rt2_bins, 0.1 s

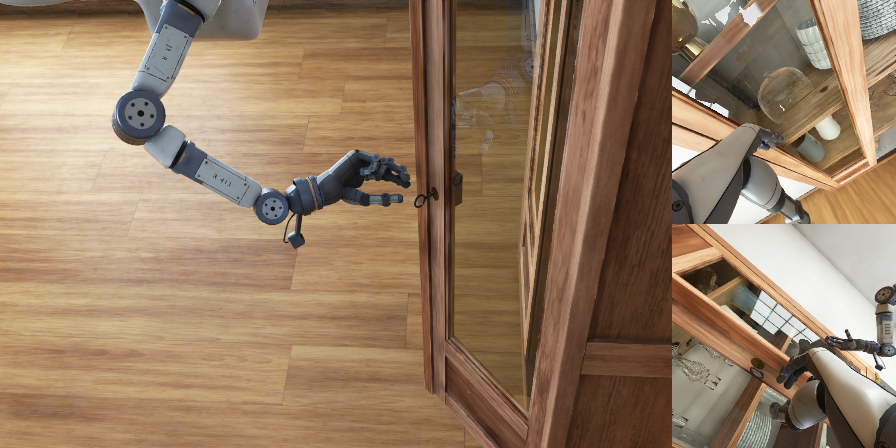R 387 -400 925, 98 -22 -1, 22 98 0, 27, tips 15 26 125, 23 68 125, 6 67 125, -10 40 66, -22 39 60. L 532 -6 1142, 0 0 -100, -100 0 0, 96, tips 15 12 123, 21 -106 124, 4 -106 125, -13 -107 122, -28 -104 102. Camera 494 -1437 1999, -14 66 -74, 99 11 -10

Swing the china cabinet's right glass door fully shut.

0 130 130 128 128 128 128 185 128 128 128 128 128 128 128 128 128 128 128 128 128 128 128 128 128 128 128 128 128 0 128 128 128 128 128 128 128 128 128 128 128 128 128 128 128
